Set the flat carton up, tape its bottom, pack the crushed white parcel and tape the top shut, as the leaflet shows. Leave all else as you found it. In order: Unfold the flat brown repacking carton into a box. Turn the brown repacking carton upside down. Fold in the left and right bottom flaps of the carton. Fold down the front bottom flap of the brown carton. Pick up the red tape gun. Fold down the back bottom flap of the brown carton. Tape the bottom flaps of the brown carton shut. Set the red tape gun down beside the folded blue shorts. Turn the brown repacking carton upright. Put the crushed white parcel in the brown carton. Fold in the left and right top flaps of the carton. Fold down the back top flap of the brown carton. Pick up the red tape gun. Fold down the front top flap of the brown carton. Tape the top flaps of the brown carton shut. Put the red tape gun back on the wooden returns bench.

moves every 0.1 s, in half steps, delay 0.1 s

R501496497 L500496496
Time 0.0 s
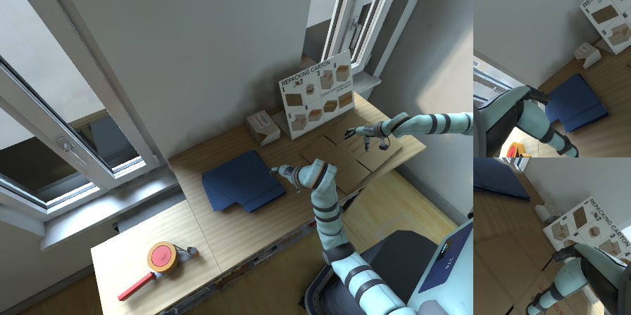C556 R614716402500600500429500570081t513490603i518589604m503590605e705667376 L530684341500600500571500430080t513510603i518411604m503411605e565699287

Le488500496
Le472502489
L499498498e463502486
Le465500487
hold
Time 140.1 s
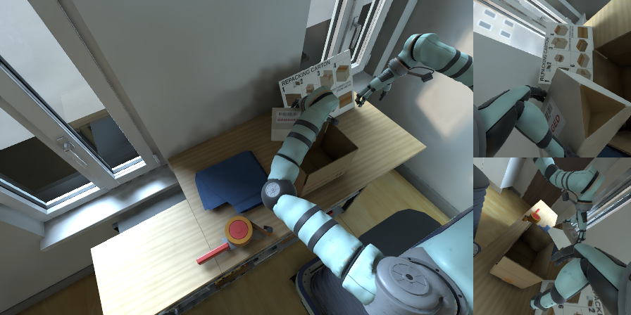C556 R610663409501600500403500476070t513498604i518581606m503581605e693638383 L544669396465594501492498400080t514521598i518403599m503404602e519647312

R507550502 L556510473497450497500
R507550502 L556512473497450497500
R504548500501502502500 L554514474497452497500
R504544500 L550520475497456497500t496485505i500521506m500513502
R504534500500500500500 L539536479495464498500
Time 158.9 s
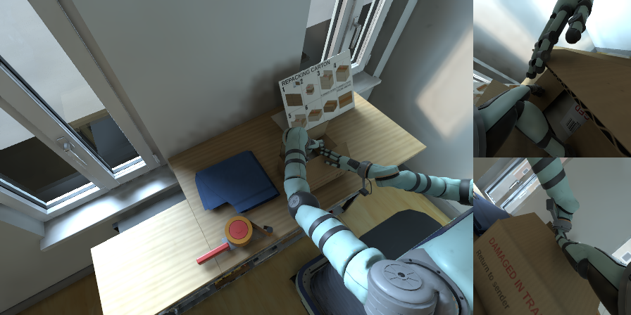C556 R583718374463587533436450559023t547587562i522620582m503625589e687704336 L565724394500600500413500451080t517532589i518390590m504390591e538671313

Ri501492508m501498502 L499494496t501503496
L499480496t499503496m500500499
Ri501493507m501499501 L499454496t496503497
Rm501499501 L500424496m500499499
Rm500499500 L500404496t496502499
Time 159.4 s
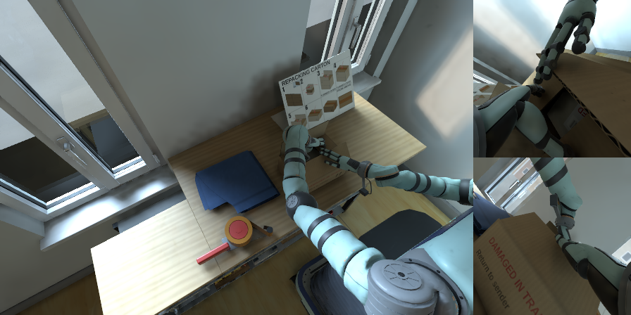C556 R583718375463587533436450559023t547587562i523620582m504626589e687704336 L565720394500600500413500451080t515532588i518390590m504390591e536671313

R499506498498500494500m500500499 L499396496t499500500
R498508501495498491500m500501498 L499406496
R500510504492498490500i500492508m501500500 L499430498
R498516507491500488500m500502499 L499456496500498500500
R495520510490500484500 L493480492500494500500
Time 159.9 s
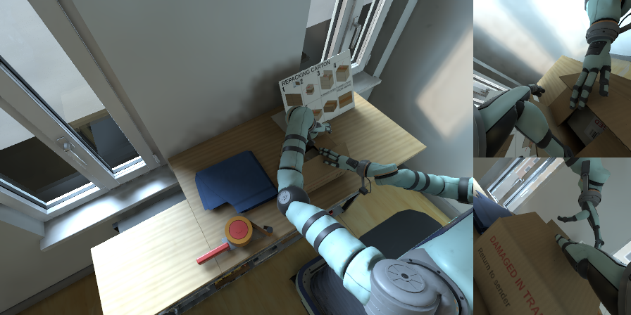C556 R583719375465589530435454560024t547587562i522621581m504627587e686704338 L565696393500600500413500451080t513532589i518390590m504389591e530662314

R495522510487498483500 L485494482499488498500
R496526508488498485500m499501499 L471498468499480498500
R496528506489500487500 L455500453500474500500
R497528503491500486500m500500499 L441502439500466500500
R499526503492500490500i501493507 L434504431500464500500
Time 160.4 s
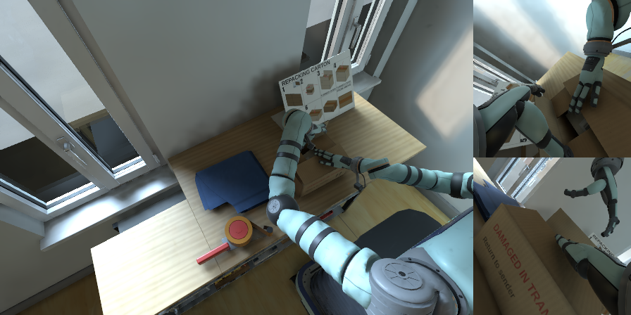C556 R582725378475595521430467564024t547587562i522620582m503629586e682703342 L558694387500600500421500438080t513532589i518390590m504389591e520665306

R500522500493500492500 L431510429500466500500
R501514497495498493500i501496504 L436512436497470499500
R501510497 L442512442497476499500
R502508499i501496504 L449512448498480501500
L452514452498480501500e480512439
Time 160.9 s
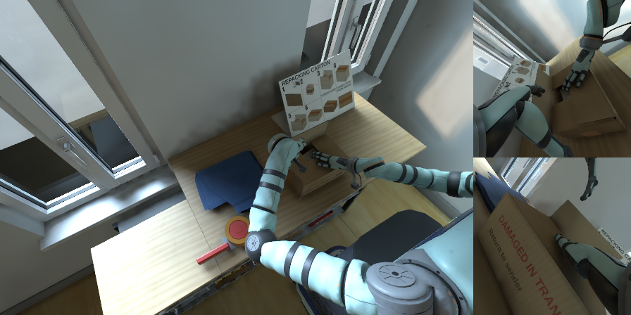C556 R582730379480596517429474565024t547587562i522619582m504628585e680702343 L541696370500600501443500418080t513532589i518390590m504389591e506669284

Ri502495505 L452514452500482500500
L450514452500482500500
Ri501495505 L450514450498482501500
L452514450498482501500
L452516450500482500500
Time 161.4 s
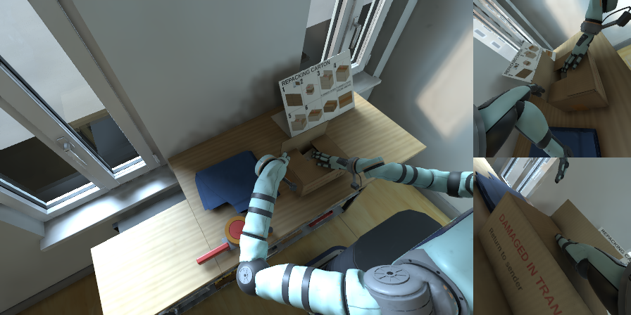C556 R582730379480596517429473565024t547587562i523620582m504628585e680703343 L527701357500600500459500409080t513532589i518390590m504389591e500670266

Ri501495506 L449516448500482500500
L449516448498482501500
Ri501495506 L450518450498482501500e502500442
Ri501495506 L450520450500482500500
Ri501495505 L452520450500482500500
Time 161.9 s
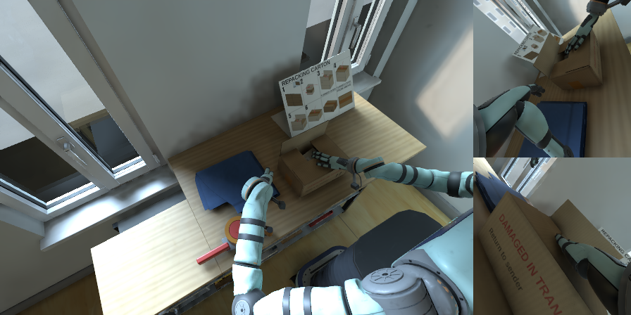C556 R582730379480596517429473565025t547587562i523621581m504628585e680702343 L513706343500600500476500403080t513532589i518390590m504389591e499669249

Ri501494506 L452520450500480500500
Ri501493507 L452518450500480500500
Ri501495506 L452518450498482501500
L452518452498482501500
L453520453500482500500
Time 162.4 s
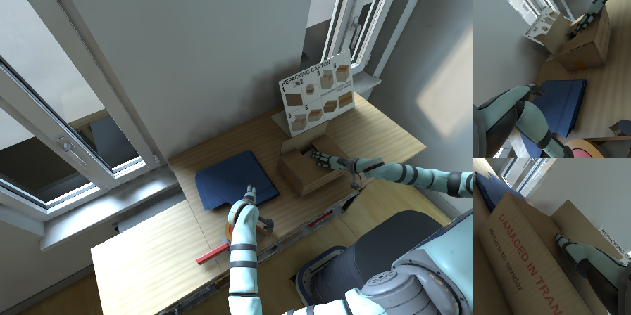C556 R582730379480596517429473565025t547587562i523621581m504628585e680702343 L499712329500600500493500400080t513532589i518390590m504389591e500667233

Ri501493507 L453522453500480500500
R501498497499500496500i500492508 L452524452498478501500e514500463
R501490497499500498500 L446526447499478503500e516502462
R502480495503500503500i501495504e504498505 L442528442501474502500e518502461
R505466492508498505500 L441530439500470500500
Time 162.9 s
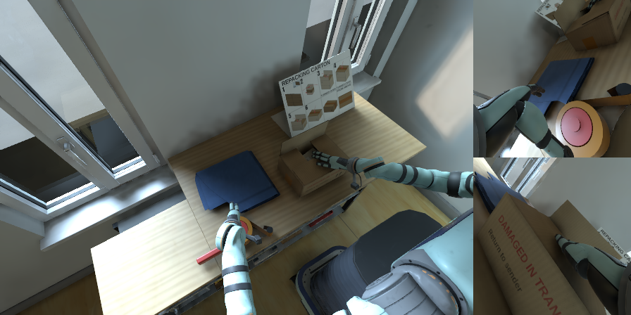C556 R582729379480596518429473565024t547587562i522618584m504628585e680703343 L484719316500600500513500401080t513532589i518390590m504389591e503666222

R508456486510498509500 L443532438498468501500
R508454486510500511500 L449534442499468503500
R508452486511500513500 L454532451499470503500
R506448487510500511500i501499502 L465526464500476500500
R501446497507500508500i500501500 L478516476500482500500
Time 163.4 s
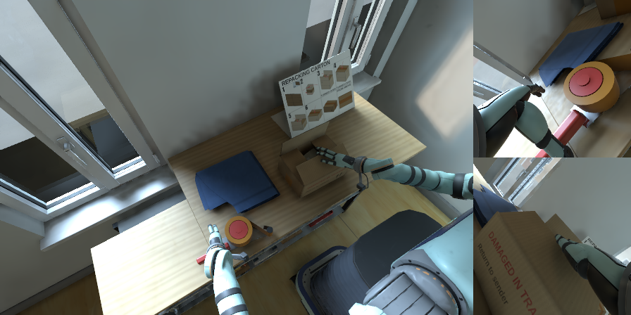C556 R583718376471592526432461562022t547587562i523616585m504629585e684703341 L469728300500600500541500409080t513532589i518390590m504389591e508667215

R490446514i499503497 L488508485499490503500
R478450534499500498500i499504496 L496502495499496503500
R464456554495500493500e447472560
R457464567492500490500i500502498
R455472570490500489500
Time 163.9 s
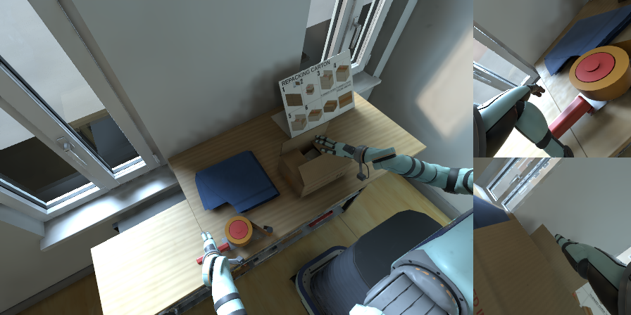C556 R578705383470591527432459562024t547587562i523620582m504629585e676700349 L465731296500600500549500413080t513532589i518390590m504389591e509669214

R463476561490500491500
R475482543493500494500
R487488524
hold
R503496501
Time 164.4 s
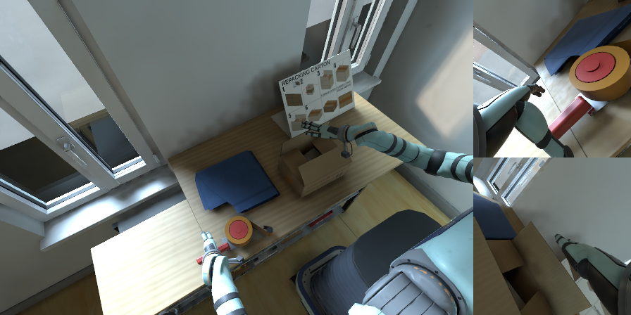C556 R569701397477595521430469564024t547587562i523620582m504629585e664692360 L465732297500600500548500413080t513532589i518390590m504389591e509669214

R502498499500500500500
L502498499
L503500501t500495504i500506504m500505504
L505504502t500490508i500511508m500511508
L506510504500502500500t500489509i500512509m500512509
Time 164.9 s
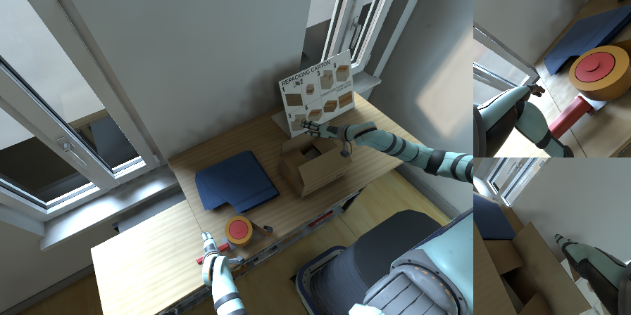C556 R568701397477595521430469564024t547587562i523620582m504629585e664691360 L465732297500600500548500413080t513531590i518391591m504390591e509669214

L507518506t500491506i500511508m500512508
L507526506500502500500t500494503i500511507m500511507
L507532506t500496502i500512506m500511505
L506534504t500496503i500513505m500511504
L503532501t500495504i500511503m500511502
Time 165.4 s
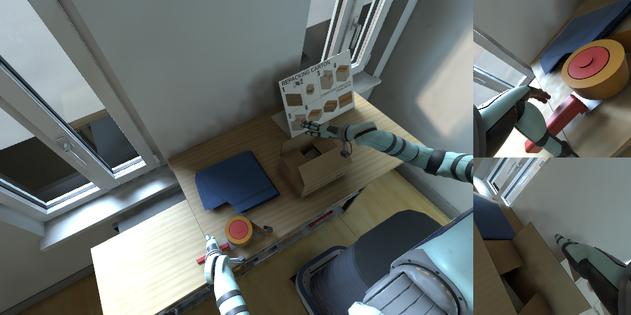C556 R569701397477595521430469564024t547587562i523620582m504629585e664691360 L466739298500600500547500412080t513518599i517408603m504408604e510673216

L502524499t500493504i500508501m500510501
L502514499t500491503i500510500m500512500
L502506499t500487503i500510500m500511500
Lt500489502i500504500m500505500
Lt500487501i500503500m500504500
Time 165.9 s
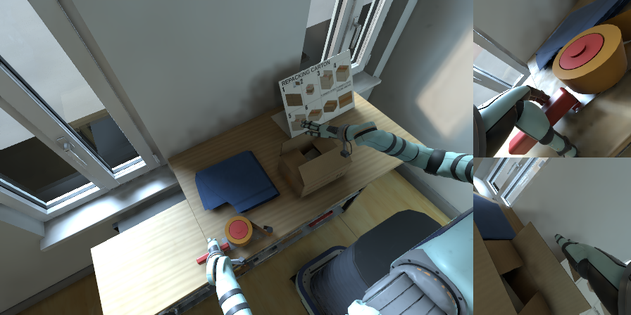C556 R568701397477595521430469564024t547587562i523620582m504629585e664691360 L466745299500600500547500412070t513507604i517425606m504424605e511677219

Lt500497501m500501500
Lt500489501i500509500m500505500
Lt501477499i500517498m500510499
Lt502467495i500522496m500514498
Lt502469493i500519495m500512497
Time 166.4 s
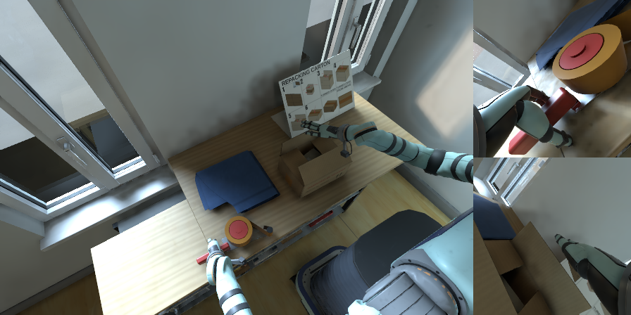C556 R569701397477595521430469564024t547587562i523620582m504629585e664691360 L466745299500600500547500412049t513493606i517435605m504430605e511677219

Lt503470488i500521493m500519496
Lt502480491i499519494m500517497
Lt501488494i499515495m500514498
Lt501490495i499512496m500508499
Lt502487494i500514495m500506500
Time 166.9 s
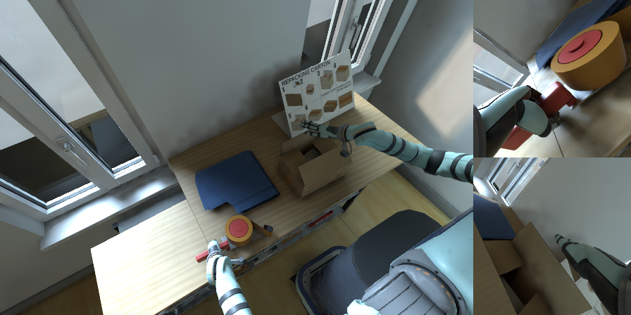C556 R568701397477595521430469564024t547587562i523620582m504629585e664691360 L466745299500600500547500412000t514462599i516455602m504454601e511677219

Lt502486493i500514495
L504496500t503484493i499516494m500505500
L505494502t502483492i498517493m500505499
L504494500t503481491i499518492m500505499
Lt503480490i498519491m500505498
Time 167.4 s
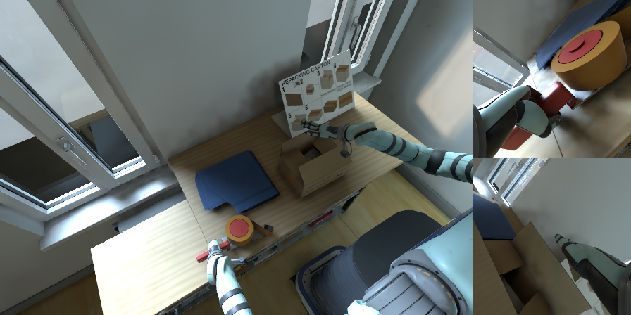C556 R568701397477595521430469564024t547587562i523620582m504629585e664691360 L466745299500600500547500412000t514464600i518455604m504460601e512677219

Li498520491
Lm501503499
L502494499501502502500
L503492501502502506500t503479489i499521490
L501488504506500511500
L500484506511500517500
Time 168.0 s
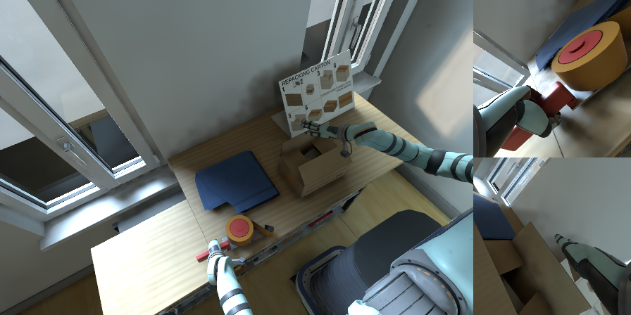C556 R568701397477595521430469564024t547587562i523620582m504629585e664691360 L466745299498600500547501411000t514464600i517455605m505462602e512677218

L500482506513500523500
L501478508515500529500
L502476510516500532500
L500476511516500532500
L499478509516498531500
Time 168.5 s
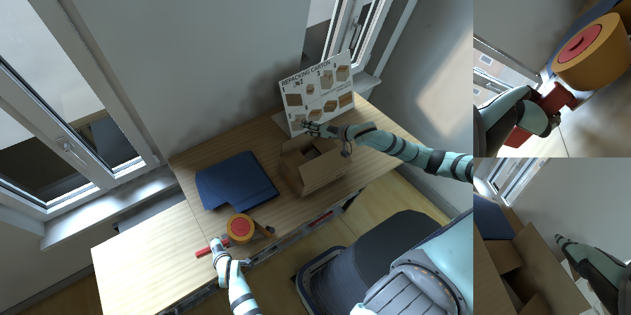C556 R569701397477595521430469564024t547587562i523620582m504629585e664691360 L465740302477596512544522413000t514464600i517456605m505462602e520684215

L501482508512498527500
L500486506510500522500t504478488i499518490
L501490504507500514500
L503492501505500509500
hold
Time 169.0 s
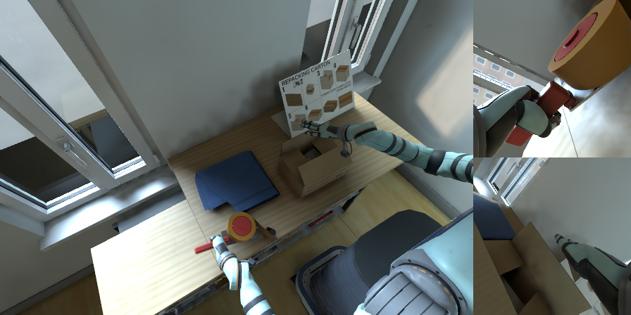C556 R568701397477595521430469564024t547587562i523620582m504629585e664691360 L464737304458588522539539416000t514464600i517458604m505462602e530693215

hold
Lt503491496i500506497m499502496
Lt508518501i500504497m500507494
Lt511518501
Lt511518501m501504497
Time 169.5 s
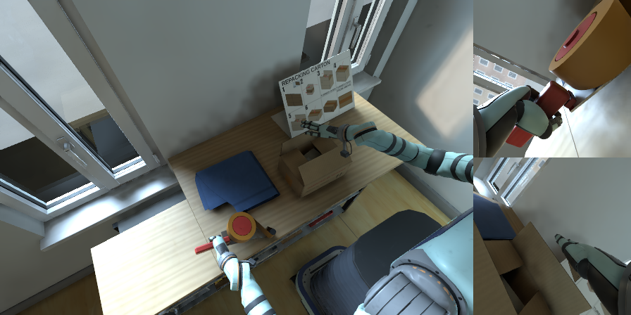C556 R568701397477595521430469564024t547587562i523620582m504629585e664691360 L464737304456587522538540417000t517472601i518460602m504465598e531693215

Lt508509500m500502498
Lt500506500i500501499m500502497
Lt490502501
Lt489494500
Lt494490500
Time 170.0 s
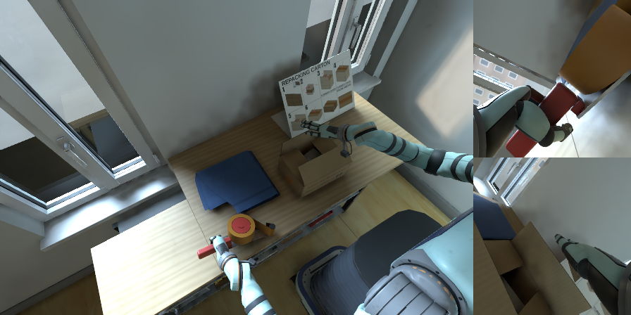C556 R568701397477595521430469564024t547587562i523620582m504629585e664691360 L464736304456587523538541417008t520486602i517463600m504469595e531693215

Lt498488499
Lt500483497
Lt501482495
Lt504499500i500504496m500501496
Lt510520504i499507495m500504494
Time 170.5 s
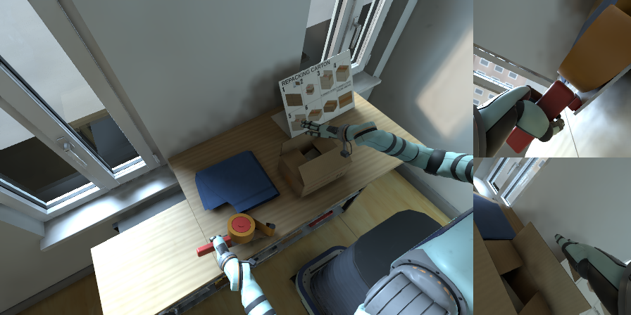C556 R568701397477595521430469564024t547587562i523620582m504629585e664691360 L464736304456587523538541417000t516472601i518461601m504469595e531693215

Lt510524503
Lt510526501i499503498
Lt501523498i499501498
Lt495515499m500501498
Lt492508499
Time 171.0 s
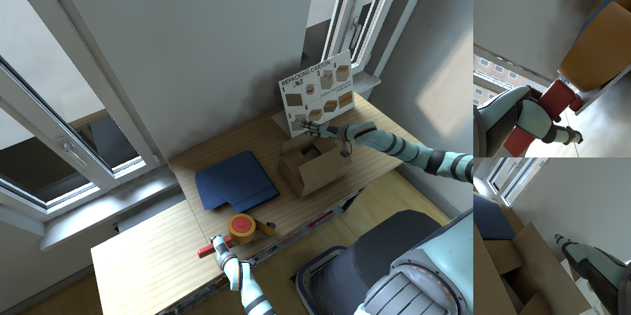C556 R568701397477595521430469564024t547587562i523620582m504629585e664691360 L464736304456587523538541417022t526504604i517468595m504472590e531693215

Lt493502500
hold
hold
Lt500499500i499503495m500502493
Li498505494m500503493
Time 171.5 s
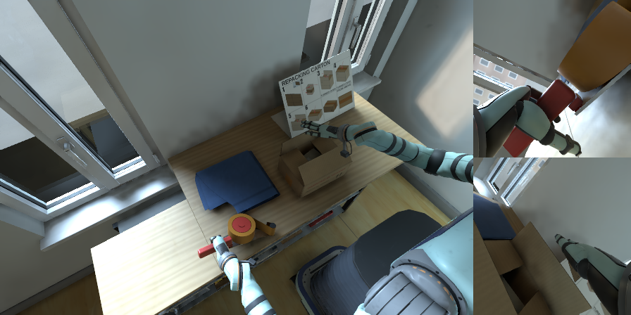C556 R568701397477595521430469564024t547587562i523620582m504629585e664691360 L464736304456587523538541417026t518509604i516468594m504472589e531693215

Li499504494
Li500504494
Li501502495
Li501502495
Li501501495
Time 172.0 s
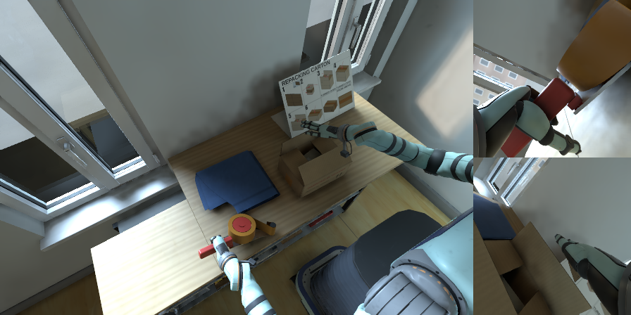C556 R568701397477595521430469564024t547587562i523620582m504629585e664691360 L464736304456587523538541417021t519508604i515474585m504475583e531693215

Li500501495
Lt500498501i500501495m500501498
Li500501494
Lt499500500i500502494m500500498
Lt500501500i500502494m500500499
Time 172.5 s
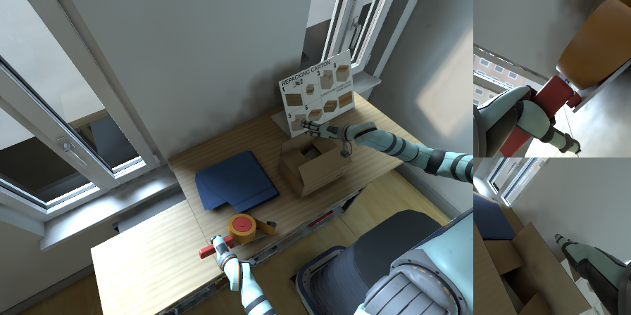C556 R568701397477595521430469564024t547587562i523620582m504629585e664691360 L464736304456587523538541417019t518507604i516475578m504476581e531693215

Lt495496500i500500495m500498497
Lt489489501i500500495m500502492
Lt490489501m500502492
Lt495493500m500502492
Lt503498500m500500494
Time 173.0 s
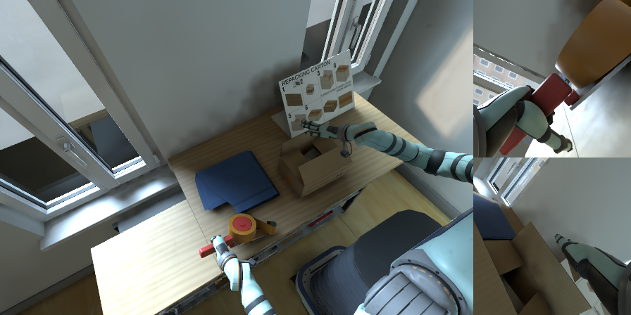C556 R568701397477595521430469564024t547587562i523620582m504629585e664691360 L464736304456587523538541417010t508499605i516475572m504477573e531693215

Lt505501500m500499495
Lt498497500m500498495
Lm500498495
Lm500498495
Lm500499495
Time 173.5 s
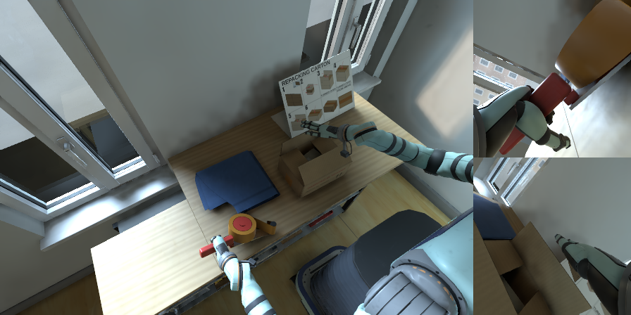C556 R568701397477595521430469564024t547587562i523620582m504629585e664691360 L464736304456587523538541417007t508495605i516475572m504476567e531693215

Lm501499494
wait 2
L502486499
L503474501
L501460508503502503500
L497448520507506506500
L493432539512512510500
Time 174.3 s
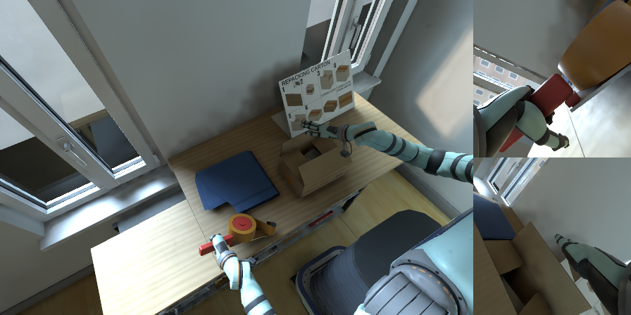C556 R568701397477595521430469564024t547587562i523620582m504629585e664691360 L463732305455586523537542417006t507494605i516475571m505476566e530692215

L489424557517518517500
R497496497 L485420576524524523500
R488494490 L485418587529528528500t500498500
R470488477 L486416584530530529500t500496500
R451482465 L490416576530530529500t500495499
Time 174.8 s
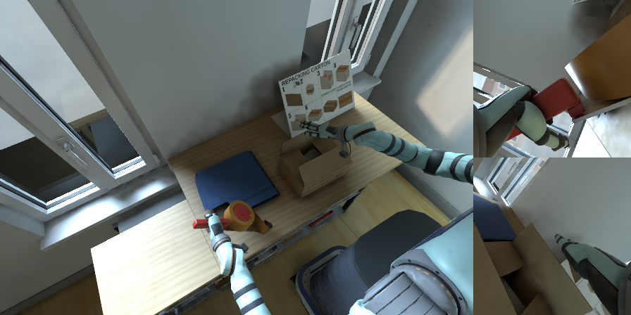C556 R567701396477595520430469564024t547587562i523620582m504629585e662691359 L459713323446570546512560421006t507494605i516476572m505475567e520688221

R428476450500498500500e428488490 L492418565527528526500t500495499
R411470437e419464506 L497420555524526525500
R402466430e415436525 L499422543522526526500
R400466430e411430518 L502422535522526524500
R408468436e409446491 L505414530522526524500
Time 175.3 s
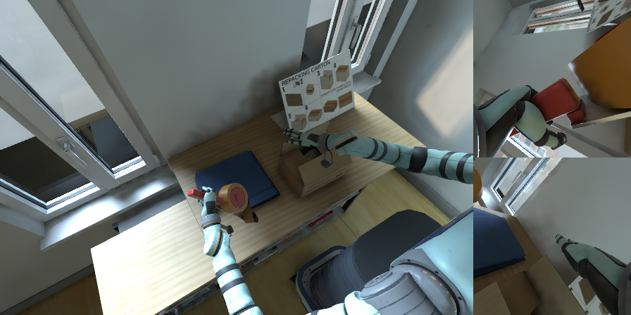C556 R545695382478595520429470564024t547587562i523620582m504629585e643684360 L457691342446541574474575439001t507489604i516476572m505475567e507678232

R419472442501498502500e418460473 L505406524523528528500t501500500
R438478455e437468474 L506394517524530531500
R460482468e459468487 L507384508528532535500
R481488484e479474501 L506378493528534535500
R496494495e492482507 L505376479525534533500
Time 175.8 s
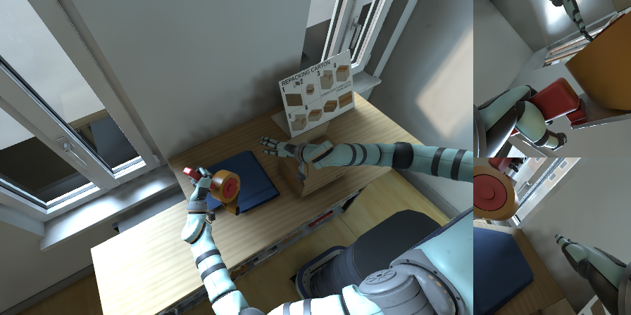C556 R525689369478595521429469563024t547587562i523620582m504629585e624673356 L457665348462507592439573469002t507490604i516476571m505475567e498667240

L504376464524532531500
L502378454524528530500
L501392451520524525500i500500499
L500410455518520519500i500500498
L501434468514514514500
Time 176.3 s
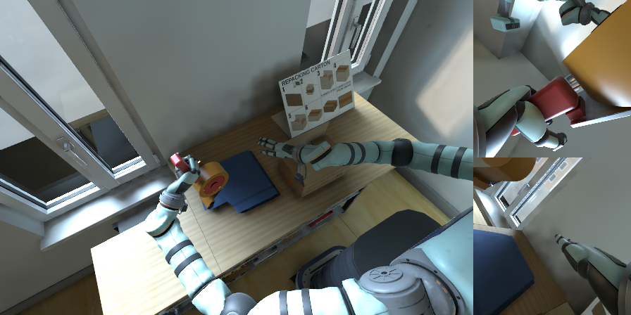C556 R524689369477595521429469563024t547587562i523620582m504629585e623671357 L458633339491479597416554504002t507490604i516476571m505475567e493653246

L502456482508508510500
L504476492503504503500
L505488496502502499500i500500498
hold
hold
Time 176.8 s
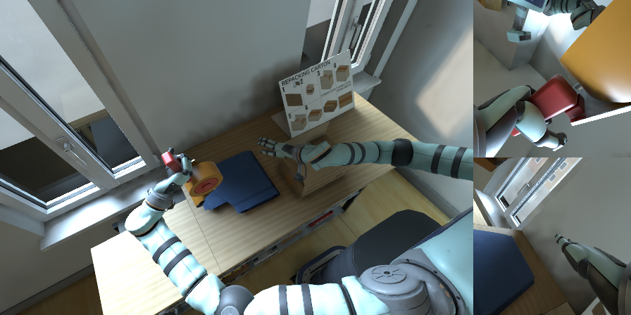C556 R523689369477595521429469563024t547587562i523620582m504629585e623671357 L458623334500472596413546514002t507490604i516475570m506475567e491648249

hold
hold
R506496498 L506494500
R508496499 L509494501
hold
hold
